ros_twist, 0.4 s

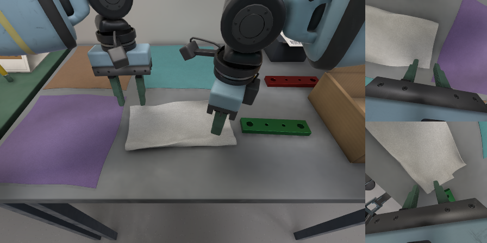R 466 -78 56, 2 3 -100, 94 -35 1, 38. L 533 120 56, -15 -1 -99, -5 100 0, 39. Base. Head 0 50. Camera 221 0 346, 64 0 -77, 0 -100 0

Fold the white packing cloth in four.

right_twist: {linear: {x: -0.044, y: 0.072, z: 0.032}, angular: {x: 0.09, y: -0.05, z: -0.71}}
right_gripper: {position: 0.038}
left_twist: {linear: {x: -0.013, y: 0.004, z: -0.018}, angular: {x: 0.00, y: -0.02, z: 0.03}}
left_gripper: {position: 0.039}
cmd_vel: {linear: {x: 0.000, y: 0.000}, angular: {z: 0.000}}
head: {pan: 0.00, tilt: 0.00}
